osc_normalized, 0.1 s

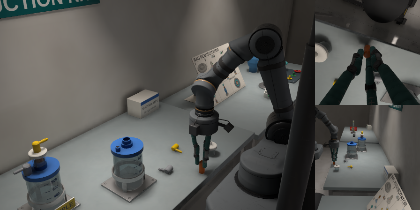R 305 -80 50, -1 0 -100, -86 51 1, 19. Camera -172 782 740, 56 -71 -42, -79 -61 -2

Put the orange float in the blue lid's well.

[0.009, 0.009, 0.068, -0.001, -0.019, -0.014, 0.78]
